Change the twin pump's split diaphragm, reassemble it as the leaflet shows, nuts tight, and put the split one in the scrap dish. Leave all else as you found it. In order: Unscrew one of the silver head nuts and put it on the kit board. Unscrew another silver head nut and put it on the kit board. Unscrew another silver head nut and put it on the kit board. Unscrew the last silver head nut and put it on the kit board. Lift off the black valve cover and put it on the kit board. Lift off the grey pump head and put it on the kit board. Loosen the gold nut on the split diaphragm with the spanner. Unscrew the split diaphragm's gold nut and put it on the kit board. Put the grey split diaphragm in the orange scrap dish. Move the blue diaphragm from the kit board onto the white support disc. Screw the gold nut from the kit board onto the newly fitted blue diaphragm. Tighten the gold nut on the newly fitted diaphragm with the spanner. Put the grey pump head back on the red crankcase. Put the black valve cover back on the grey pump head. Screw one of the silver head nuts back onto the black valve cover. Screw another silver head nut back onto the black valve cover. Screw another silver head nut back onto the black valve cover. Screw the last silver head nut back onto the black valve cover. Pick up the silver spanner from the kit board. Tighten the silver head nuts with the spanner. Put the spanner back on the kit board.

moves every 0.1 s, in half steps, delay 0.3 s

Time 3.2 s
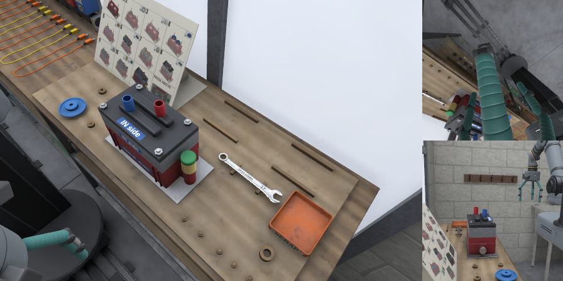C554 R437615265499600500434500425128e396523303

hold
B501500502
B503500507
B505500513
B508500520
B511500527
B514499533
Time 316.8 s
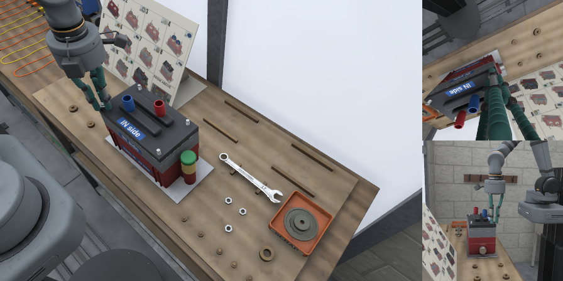C554 R430628373500600500407500536018e401516339

R500498500500382500500
R500500500500384500500e500502500
R500500500500382500500
R500500500498382499500
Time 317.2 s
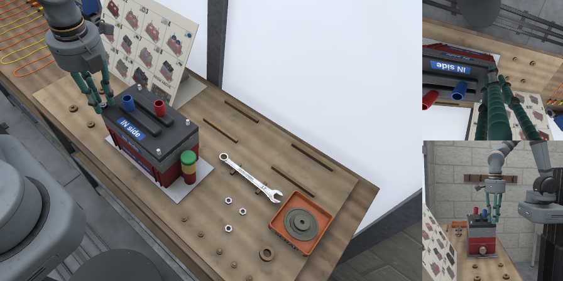C554 R430627373500600500407500464027e401515338

R502500501498382499500
R502500501500382500500
R500500500500382500500
R498500499500384500500
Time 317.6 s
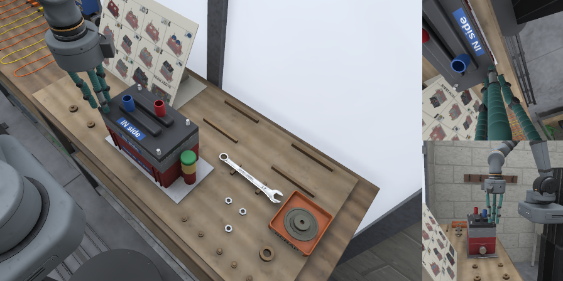C554 R430627373500600500470500405027e401515338

R498502499500384500500
R502500501500382500500e499502502
R500500500498382499500
R498500499498380499500
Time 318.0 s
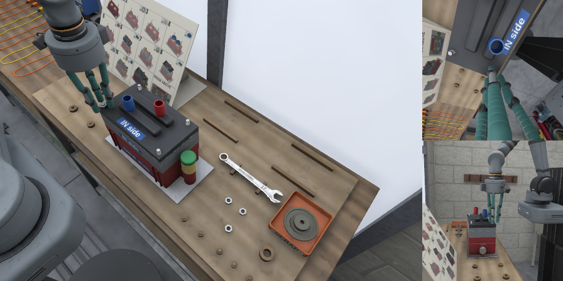C554 R430627373500600500556500417027e402514338

R500500500498382499500
R502500501500382500500
R500500500499384502500
R500500500498382499500
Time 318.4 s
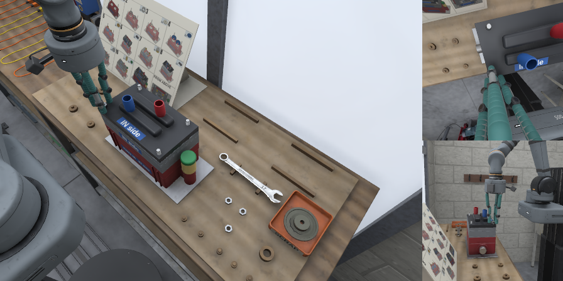C554 R430627373500600500600500493027e402514339

R500500500500382500500
R500500500500382500500
R501502498500388500500
R501502498500414500500
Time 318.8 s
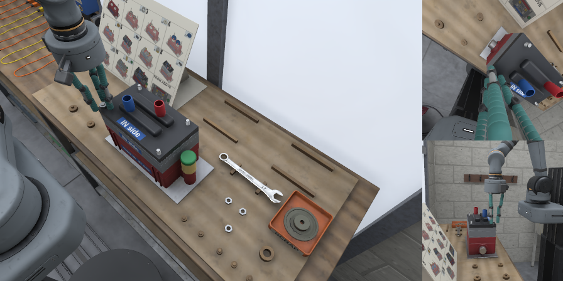C554 R430627373500600500568500574027e403513338

R500504500498446499485
R499504502498468499500
R500502500500490500500
R500502500502542501500
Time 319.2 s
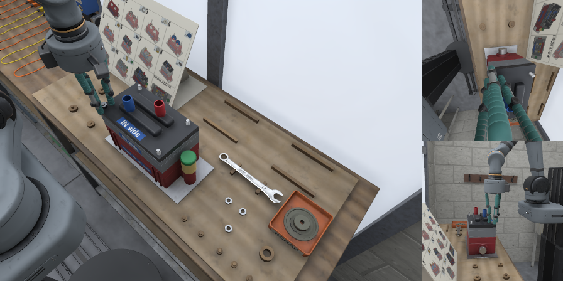C554 R431627373500600500502500600027e405513338

R500500500502590501500
R500500500500612500500
R500500500500614500500e489506504
R500500500502614501500
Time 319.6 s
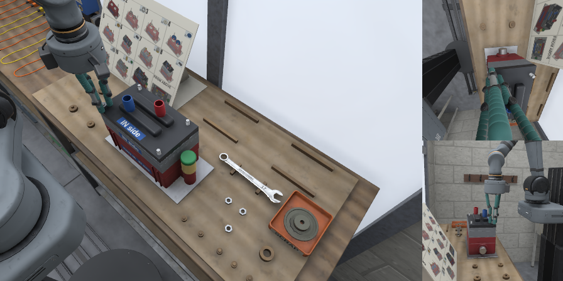C554 R430628373500600500515500599016e405513338

R500500500502616501500
R500500500502614501500
R500500500500614500500
R500500500500614500500
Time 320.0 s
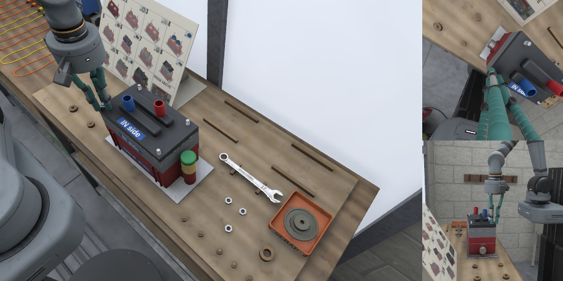C554 R430628373500600500585500553016e403514339

R500500500502616501500
R500500500502614501500
R500500500502614501500
R500500500500614500500
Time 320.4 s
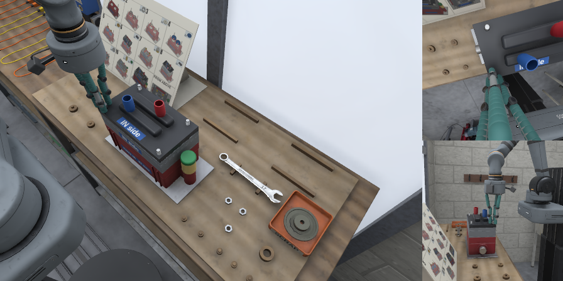C554 R430628373500600499595500468016e403514339

R500500500500614500500
R500500500502614501500
R500500500502614501500
R500500500500616500500
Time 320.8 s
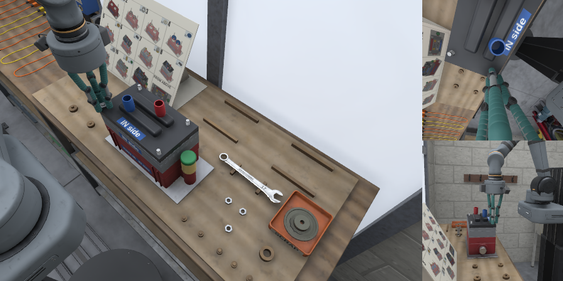C554 R430628373500600499536499407016e402514339

R500500500500614500500
R500500500500612500500
R500500500500614500500
R500500500500614500500e493506496
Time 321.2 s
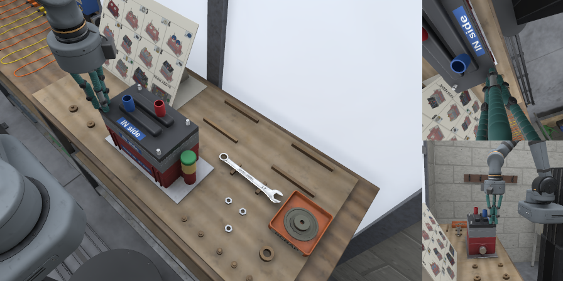C554 R430628373500600500452500412016e402515339

R500500500500616500500
R500500500500614500500
R500500500500606500500
R500500500500568500500
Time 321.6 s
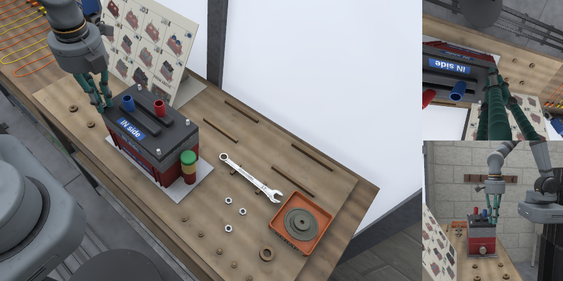C554 R430628373500600500402500480016e401516339

hold
hold
hold
R500498500500490500511
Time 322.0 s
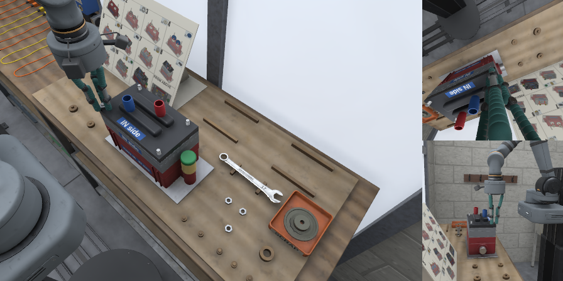C554 R430628373500600500409500541016e401516339

R500498500500474500500
R500496500500436500500
R500496500500402500500
R500498500500386500500
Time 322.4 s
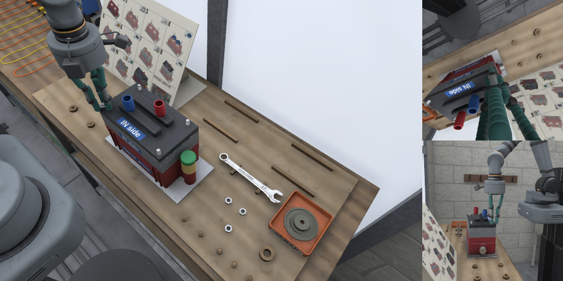C554 R430628373500600500406500535020e401516339

R500500500500384500500
R500500500500382500500
R500500500500382500500
R500500500500382500500
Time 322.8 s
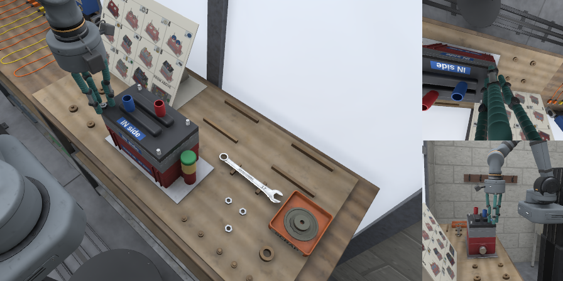C554 R430627373500600500407500464027e401515339

R500500500500382500500e496502499
R500500500500384500500
R498500499498384499500
R502500501500382497500
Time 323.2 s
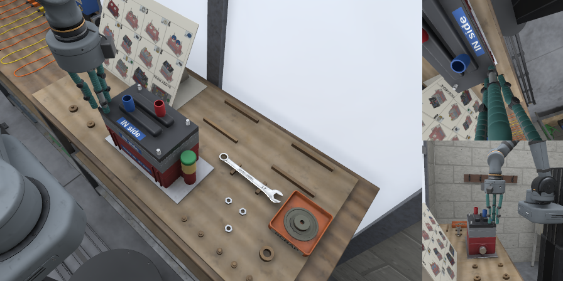C554 R431627373500600500471500404027e402515339

R502500501500384500500
R498500499499382502500
R500500500500382500500
R500500500500382500500
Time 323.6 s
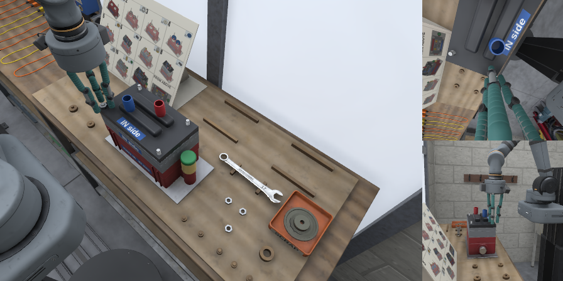C554 R431627373501600500557500418027e401515339

R500500500500382500500
R500500500500382500500
R500500500498382499500
R500500500498384499500
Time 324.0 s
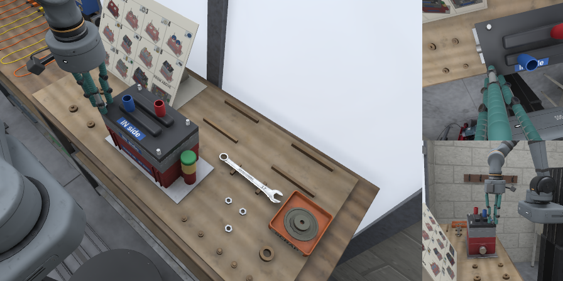C554 R430627373500600500600500492027e402514339

R500500500500382500500
R500502500500382500500e503502500
R501502498498388499500
R500502500498414499500
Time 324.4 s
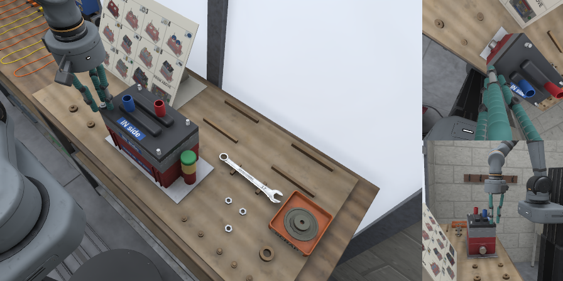C554 R430627373500600500568500574027e403513338

R502502501500446500485
R502504501500468500500
R500502500500492500500
R498500499500542500500
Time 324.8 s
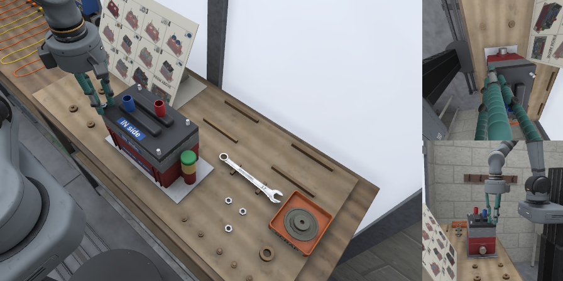C554 R430628373500600500501500600027e404513338

R500500500500590500500
R500500500502610501500
R500500500502614501500
R500500500500614500500
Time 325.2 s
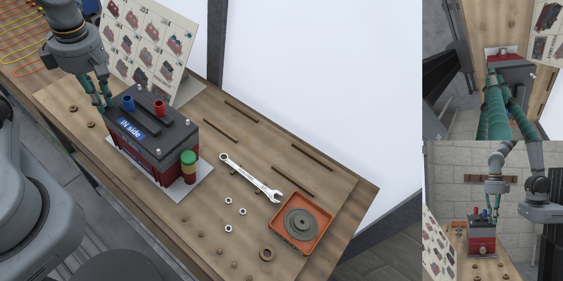C554 R430628373500600500515500599016e405513339

R500500500500616500500
R500500500502616501500
R500500500502614501500
R500500500502614501500
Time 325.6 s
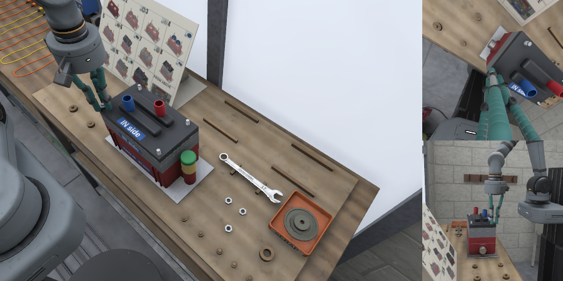C554 R430628373500600500585500553016e404514339

R500500500502616501500
R500500500502616501500
R500500500500614500500
R500500500500612500500
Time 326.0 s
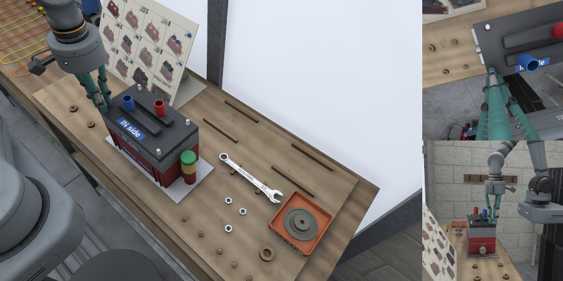C554 R430628373500600500595500469016e403514339

R500500500500614500500
R500500500502616501500
R500500500502616501500
R500500500500614500500e491506498
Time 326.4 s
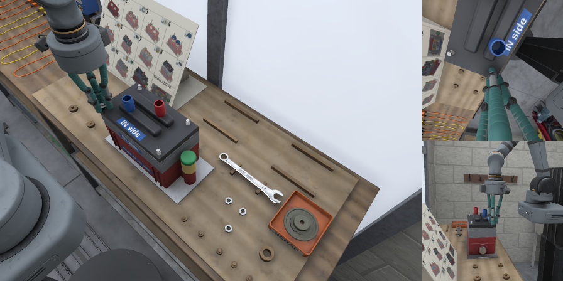C554 R430628373500600499537499407016e403514339

R500500500500614500500
R500500500501614498500
R500500500500614500500
R500500500500614500500
